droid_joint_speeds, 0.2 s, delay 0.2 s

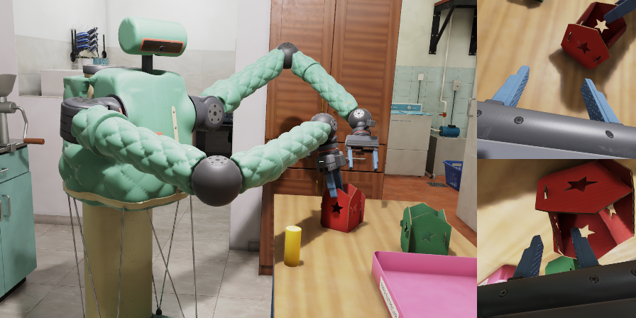R joints 81 -1 -81 99 -117 100 -92, 642 306 126, 30 4 -95, -13 99 0, 40. L joints 6 118 -27 118 -23 33 -73, 609 534 169, 42 -55 -72, -80 -60 0, 74. Torso joints 575. Camera 1319 -889 496, -66 72 -20, 73 68 3

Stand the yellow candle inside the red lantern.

[0.05, 0.29, 0.08, -0.05, 0.49, -0.07, 0.23, 0.33, -0.02, -0.01, 0.01, 0.00, -0.01, -0.01, 0.00, 0.33, 0.006]
